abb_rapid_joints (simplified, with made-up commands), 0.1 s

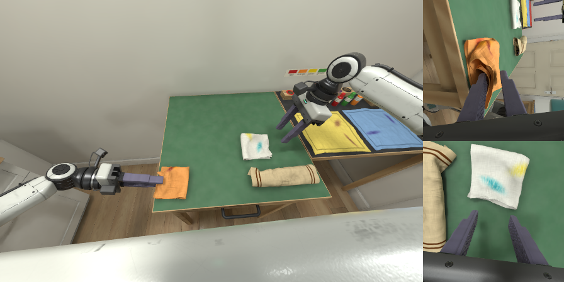R joints 57 62 -54 99 85 -91 -54, 459 -317 892, 2 19 -98, 100 -7 0, 56. L joints 11 66 -43 102 137 -57 -13, 331 159 838, -2 -93 -37, -1 -37 93, 24. Torso joints 363. Base. Head -6 54. Camera 142 -7 1322, 58 -6 -81, -10 -100 0
T_ROB_R: MoveAbsJ [56.5,61.7,-53.8,99.2,84.8,-91.4,-53.6], v10, fine, tool0;
T_ROB_R: g_MoveTo 55.7;
T_ROB_L: MoveAbsJ [11.1,66.4,-42.9,102.2,136.6,-56.8,-12.9], v10, fine, tool0;
T_ROB_L: g_MoveTo 24.2;
Set_torso [362.9];
Set_base [0.0,0.0,0.0];
Set_head [-5.6,54.4];

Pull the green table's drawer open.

T_ROB_L: MoveAbsJ [11.0,66.6,-42.7,101.8,136.9,-57.2,-13.2], v20, fine, tool0;
Set_head [-5.8,54.4];
